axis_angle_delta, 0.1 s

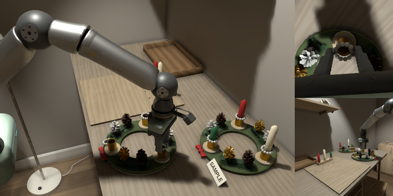R 624 -206 964, 0 0 -100, -74 -67 0, 40. Camera 387 -767 1572, 26 78 -57, 94 -33 -1

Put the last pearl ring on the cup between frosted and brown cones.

position: -0.1 0.1 -0.1; gripper: 3.6
